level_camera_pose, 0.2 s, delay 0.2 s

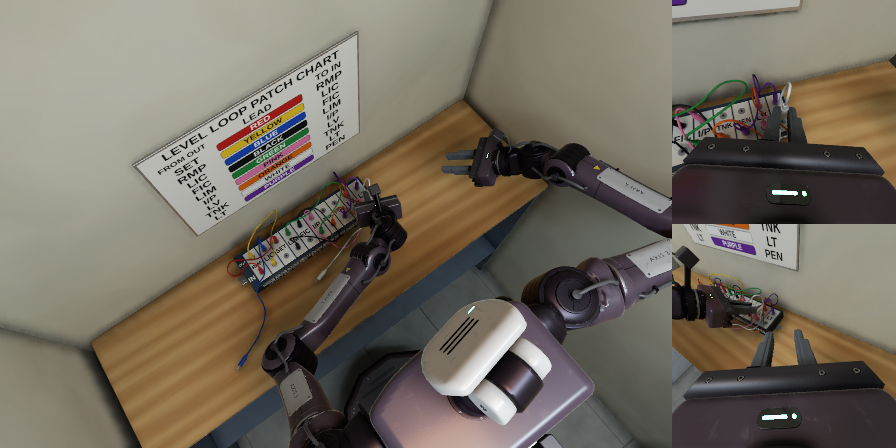R 224 1078 594, -80 53 29, 34 0 94, 29. L 27 1182 561, -18 61 77, 97 0 23, 10. Base. Camera 1319, -5 93 38, 100 5 0
R556770399420553529534500594029 L507796390482561577597500523010 B500500500

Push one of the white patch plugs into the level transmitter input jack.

L506798392482561577597500523000
